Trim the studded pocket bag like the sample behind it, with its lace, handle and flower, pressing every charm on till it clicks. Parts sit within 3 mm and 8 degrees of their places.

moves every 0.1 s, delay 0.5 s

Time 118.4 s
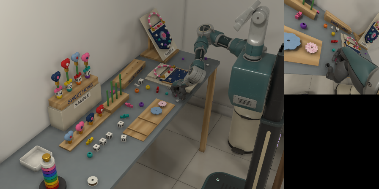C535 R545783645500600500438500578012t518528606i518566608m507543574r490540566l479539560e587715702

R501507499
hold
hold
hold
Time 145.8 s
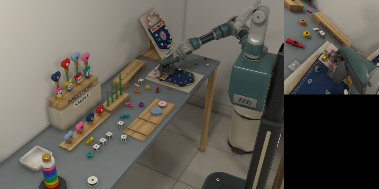C535 R533783705500600500407500537004t518533606i518560608m507545563r490543556l478542551e634709717

Ri499502500m500499504r500498502l500499501
Rm500499507r500499504l501498505
Ri500499500m500499509r500498509l501497508
R500494499t500505500i501495500m500500507
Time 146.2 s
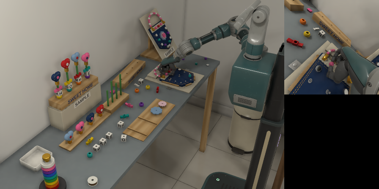C535 R533783705500600500407500537009t518530606i518562608m507545563r490543556l478542551e634709717

R501487499
R501487499i500495500
R501494499t500502500i500496500
R500501499t500502500
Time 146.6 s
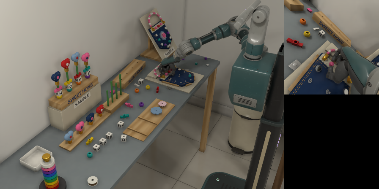C535 R533783705500600500407500537011t518528606i518565608m507543569r490541560l478540554e634709717

R500505499t500502500
R500508498t500503500
R501511498t500500499i500497499
R501513498t501502498i501496498m500500498r500500499l500501499
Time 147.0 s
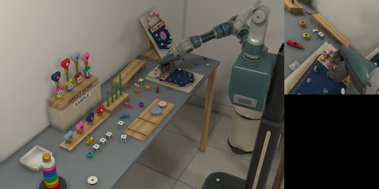C535 R533779705500600500407500537004t518533606i518560608m507543574r490540566l479539559e635708717

R501518499t501502499m500500497r500500498l500501498
R502518499r500500497
R502517499l501500498
hold
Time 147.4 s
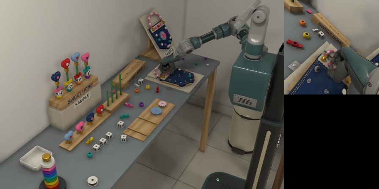C535 R533781705499600500407499537000t517535606i519557607m507543574r490540566l479539559e634709717

Ri500495501
hold
R502511499t500501501i500496501r500500501l500500501
R502502499t500500502i500499502m500500501r500500502
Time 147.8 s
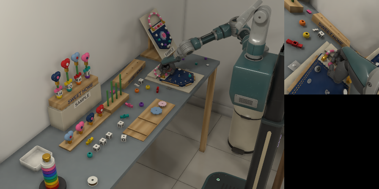C535 R533782705498600500407498537000t518535604i519558605m507544571r490540563l478539557e634710717

R502491499t500494503i499507502m500500502l500500502
R501480498t500492503i499509502r500500502
R499466500500501500500i499508501m500500502r500500502l500500502e505487500
R497456503500502500500t500497500e504484500
R489458511500506500500i500501500e495484499
R479468521500511500500t500500499e483488498
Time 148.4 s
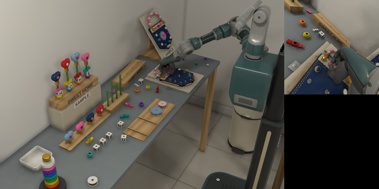C535 R533782705499600500407499537000t517535605i519557606m507543571r490540564l479539557e634710717

R470482529500515500500e473492497
R466492534501517500500e465495495
R466498535501518500500
R466499535501518500500
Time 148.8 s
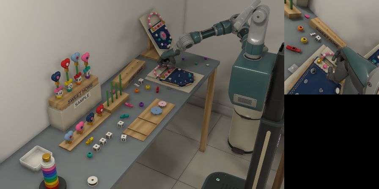C535 R533772706500600499407500538012t517528607i518566608m507543573r490540566l478539559e636705717

R466499536500518501500
R466501536501518501500
R470509536501516501500e458505484
R476521534501513500500e461512483
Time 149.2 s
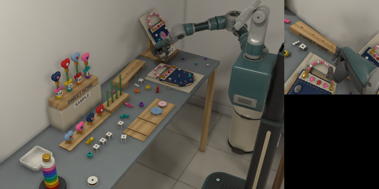C535 R521761718500600499417500556012t517528606i518566608m507543574r490540566l478539560e625701716

R484530532501509500500
R492536526501505500500
R497534521
R499530516
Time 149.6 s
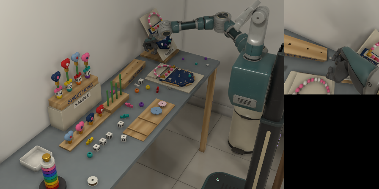C535 R507761734499600499434500575012t517528606i518566608m507543574r490540566l478539560e608702712

R500522510
R500515506
R501508503
hold
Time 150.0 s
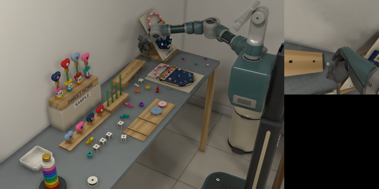C535 R499772747500600499445501584012t517528606i518566608m507543574r490540566l478539560e595709707

hold
hold
hold
hold
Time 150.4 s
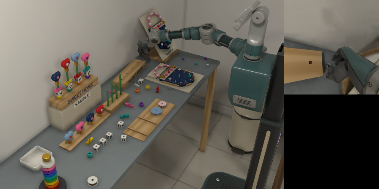C535 R499781752500600499445500584012t517528606i518566608m507543574r490540566l478539560e591715704

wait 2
R502505499
R503511500500501500500
R503514501
R502511500
R501509499
R501506498
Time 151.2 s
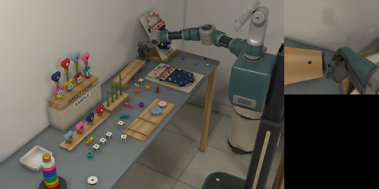C535 R499783753499600500445500584012t517528606i518566608m507543574r490540566l478539560e591716704

hold
hold
R501499499
Rt500505500i500495500
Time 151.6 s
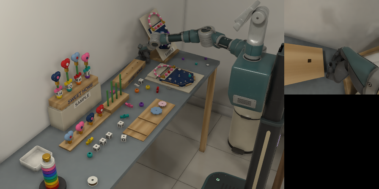C535 R500788754499600499446500584012t517528606i518566608m507543574r490540566l478539560e590719703

hold
Ri500495500
Rt500501500
Rt500499499i500498499r500500499
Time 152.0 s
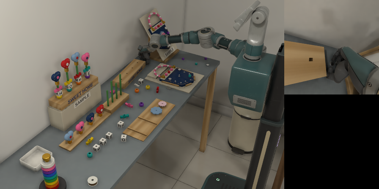C535 R500790754499600499446500584012t517528606i518566608m507543574r490540566l478539560e590720703

Rt501502498i501496497m500500497r500500497l501500497
Rt501503498i501495497
Rt501505498i501494498m500500497r500500497
Rt500505498m500500497r500500497l501500497
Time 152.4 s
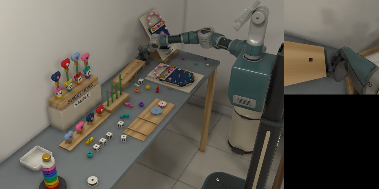C535 R500790754499600499446500584007t517531607i518563608m507543574r490540566l478539560e590720703

Rt500503499i501496499m500500497
Rt500502499i501497499m500500497r500500497l500500498
Rm500500497r500501498l500501498
R501496498m500501498l500501499
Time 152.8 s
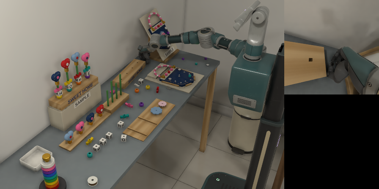C535 R500790754499600499446500584006t518531606i518561607m507543571r490540564l479539557e590720703

R501490498t500501499m500501500e499492499
R499480497e498490500
R496471495e498486499
R497467490e503485502
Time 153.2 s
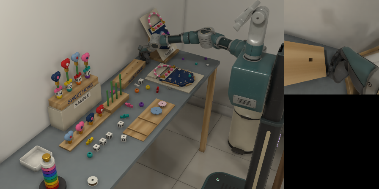C535 R500790754499600499446500584005t518532606i518561608m507543568r490540560l479539555e590720703

R500463483500501500500e508480506
R505470471500502500500
R508484456500503500500t500502499i500496498r499501500
R508496446500504500500m500500499r499501499
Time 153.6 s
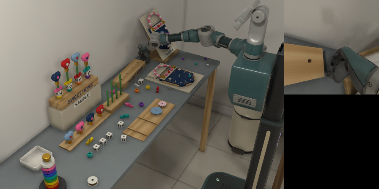C535 R499786754499600499446500584006t518532606i519561608m507544567r490541559l479540554e590717703

R503500443500504500500t500503498i500495497m500500498l500501499
R499500443500504500500t500504498m500500497r500501498l500501498e492493495
R498500442500503499500i501494497r500501498e487493492
R504499443500504499500t500505497r500501498e489494493
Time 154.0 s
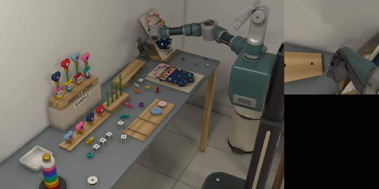C535 R499773747499600500447500585006t518532606i519561608m507544567r490541559l479540554e594709706

R512500445499504499500t500504498m500501499
R524500452499504500500i501495498l500500499
R537500462500504500500
R548499473500504500500t500505497i501494497e522496512
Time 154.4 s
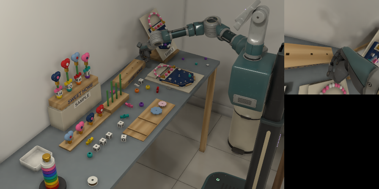C535 R500772725499600500452499588006t518532606i518561608m507545565r490542558l478541553e596705707

R553499483499504499500e530495515
R556500489499504499500e535497516
R557501492500504499500e535499514
R555500492500503499500e536501513
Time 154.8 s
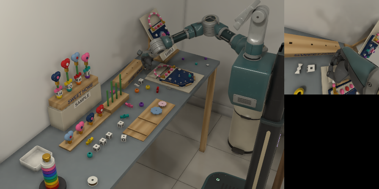C535 R504772702499600500457500590006t518532607i518561608m507545563r490543556l478541551e594703706

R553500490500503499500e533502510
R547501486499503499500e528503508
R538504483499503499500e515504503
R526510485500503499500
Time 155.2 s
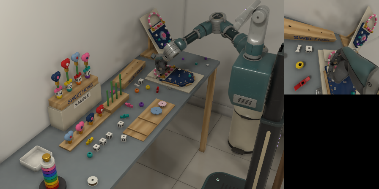C535 R522772694499600500462499593006t518532606i518561608m507545563r490543556l478541551e606701711

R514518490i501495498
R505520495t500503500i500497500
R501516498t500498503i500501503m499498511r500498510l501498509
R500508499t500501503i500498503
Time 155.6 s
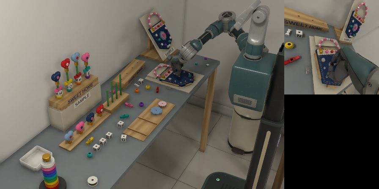C535 R547772689499600500467499594006t518532606i518561608m507545563r490543556l478541551e619702715

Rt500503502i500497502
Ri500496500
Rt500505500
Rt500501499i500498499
